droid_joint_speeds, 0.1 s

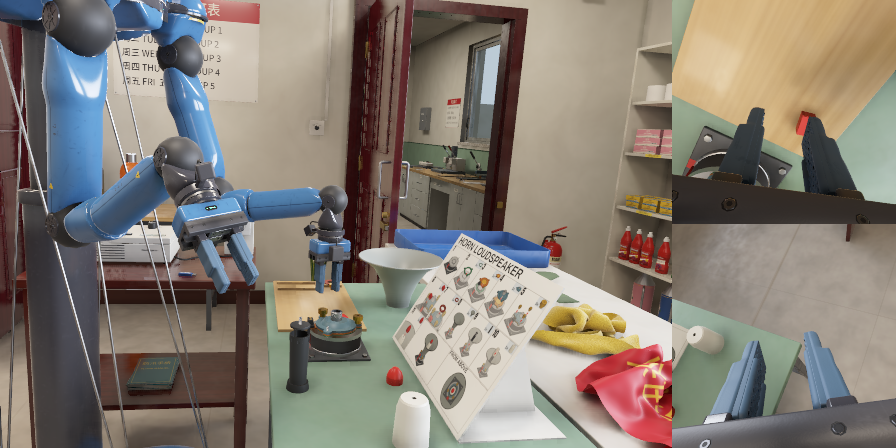R joints 25 -12 135 -9 -78 -160, 431 -421 276, 57 -45 -69, -69 -71 -11, 35. L joints -9 11 88 0 -100 -46, 499 147 95, 0 0 -100, 83 56 0, 35. Torso joints 747. Base. Camera 641 -1115 493, -10 98 -18, 99 11 5

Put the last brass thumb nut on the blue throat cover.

[0.01, 0.00, -0.01, 0.01, 0.00, -0.01, 0.62, 0.40, -0.06, 0.00, -0.03, 0.04, 1.47, 0.63, 0.000, 0.000, 0.000, 0.00]
